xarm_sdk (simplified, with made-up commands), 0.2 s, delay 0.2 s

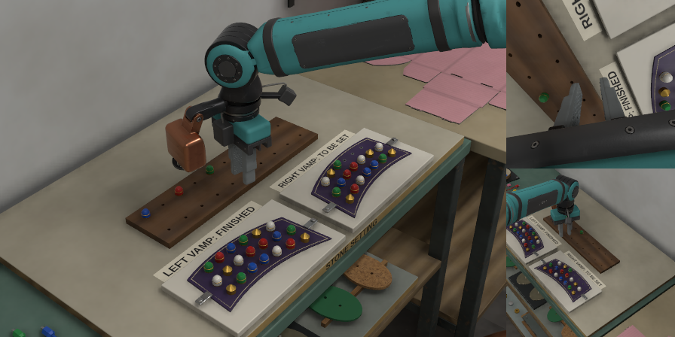R 525 394 875, 0 -1 -100, -100 -7 0, 26. Camera -405 901 1648, 70 -40 -59, -51 -86 -3
arm.set_servo_cartesian([525.2, 393.7, 875.0, 179.8, -0.4, -85.7])
arm.set_gripper_position(201)

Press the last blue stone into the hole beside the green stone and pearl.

arm.set_servo_cartesian([546.9, 510.9, 873.7, 179.8, 0.0, -85.7])
